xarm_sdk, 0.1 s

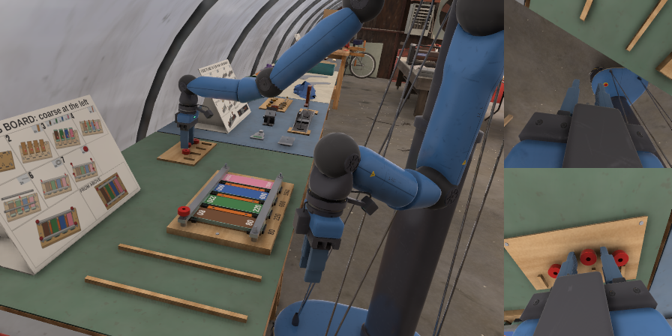R 500 -592 25, 0 0 -100, -48 -88 0, 46. L 401 297 95, 6 2 -100, -21 -98 -3, 32. Base. Camera 713 822 530, -30 -87 -38, -95 29 9
right.set_servo_cartesian([499.9, -592.0, 24.5, 179.9, 0.0, -28.9])
right.set_gripper_position(413)
left.set_servo_cartesian([401.0, 297.2, 94.5, -178.4, -3.2, -12.3])
left.set_gripper_position(293)
base.move(0.0, 0.0, 0.0)

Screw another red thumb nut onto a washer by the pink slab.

right.set_servo_cartesian([500.0, -592.0, 24.0, 179.9, 0.0, -28.9])
right.set_gripper_position(341)
left.set_servo_cartesian([401.1, 297.3, 94.4, -178.4, -3.2, -12.4])
